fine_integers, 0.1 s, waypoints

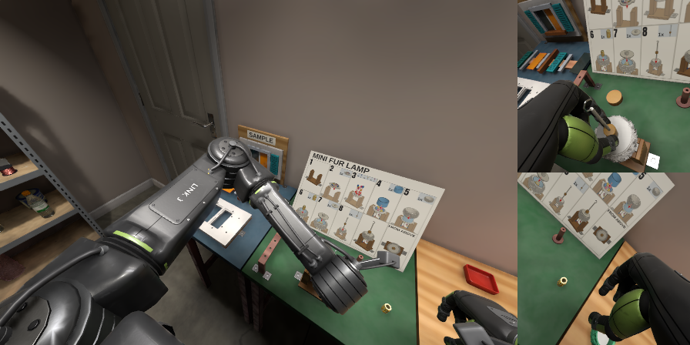R 360 -251 167, -1 1 -100, 100 6 -1, 14, tips 15 26 124, 15 67 126, 6 44 74, -10 40 66, -21 39 59. L 390 -10 139, 17 -22 -96, -81 -59 0, 5, tips 17 -32 125, 16 -59 125, 7 -45 63, -11 -42 56, -22 -42 51. Base. Camera 99 37 634, 71 37 -61, 46 -89 0
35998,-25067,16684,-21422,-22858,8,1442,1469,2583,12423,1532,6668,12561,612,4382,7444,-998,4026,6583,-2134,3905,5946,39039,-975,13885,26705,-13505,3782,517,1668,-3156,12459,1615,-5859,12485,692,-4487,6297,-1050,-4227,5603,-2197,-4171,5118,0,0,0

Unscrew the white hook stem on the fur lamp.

36018,-24974,16645,-21423,-22863,26,1385,1469,2594,12424,1437,6750,12570,605,4373,7443,-1005,4029,6594,-2068,3910,5977,39060,-961,13560,29013,-8911,4046,0,1754,-4666,12007,1784,-4576,12057,687,-4437,6319,-1072,-4253,5569,-2123,-4068,5235,1,52,3
